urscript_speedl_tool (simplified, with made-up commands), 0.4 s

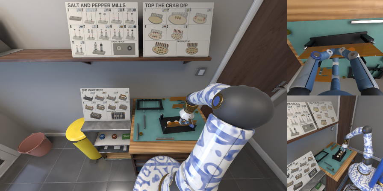R 292 613 408, 5 100 6, -85 2 52, 0, tips 0 -6 146, 6 2 146, -8 6 146. Base. Camera 755, 0 65 76, 100 0 0

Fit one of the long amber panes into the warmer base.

speedl(in_tool([0.001, 0.000, 0.011, -0.02, 0.01, 0.00]), a=5)
rq_move(228)
set_thumb([0.000, 0.000, 0.000])
set_index([0.000, 0.000, 0.000])
set_middle([0.000, 0.000, 0.000])
set_base([0.000, 0.000, 0.000])
